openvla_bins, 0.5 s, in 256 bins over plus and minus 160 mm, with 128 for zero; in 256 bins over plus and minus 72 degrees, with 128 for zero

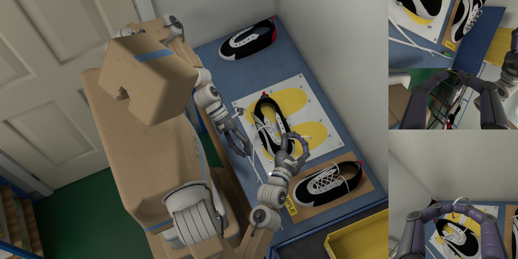R 339 20 1509, 47 -75 47, 75 62 24, 0, tips 0 -7 130, 0 6 131. L 174 80 1622, 57 82 10, 40 -17 -90, 17, tips 0 17 145, 0 -17 146. Base. Camera 1660, -12 -41 -90

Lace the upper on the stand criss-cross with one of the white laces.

106 105 174 132 129 120 0 128 128 128 128 128 128 172 47 138 87 115 146 41 128 129 129 128 126 129 128 128 128
